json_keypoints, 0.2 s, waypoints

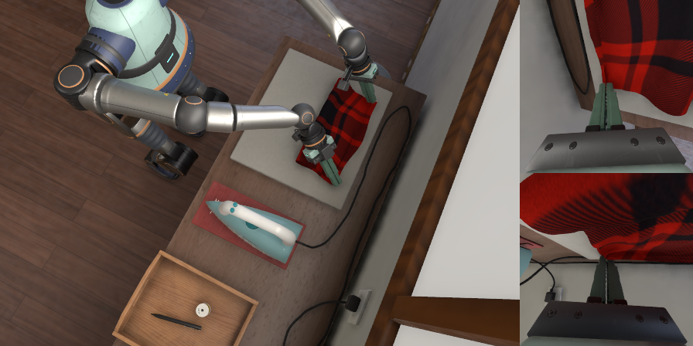R 732 -102 885, 70 -32 -64, 41 91 -2, 2. L 723 182 894, 51 -4 -86, -86 6 -51, 1. Camera 657 -479 2002, -11 26 -96, 90 44 1
{"right": {"points": [648.4, -63.1, 961.8, 727.7, -111.6, 885.2, 736.6, -91.6, 884.9]}, "left": {"points": [661.7, 186.2, 997.2, 713.9, 182.6, 888.7, 732.1, 181.3, 899.6]}}

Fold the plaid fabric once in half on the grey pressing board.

{"right": {"points": [648.4, -63.2, 961.7, 724.1, -120.0, 885.2, 740.3, -83.5, 884.6]}, "left": {"points": [664.3, 186.1, 992.0, 711.2, 182.9, 880.3, 740.4, 180.9, 897.8]}}
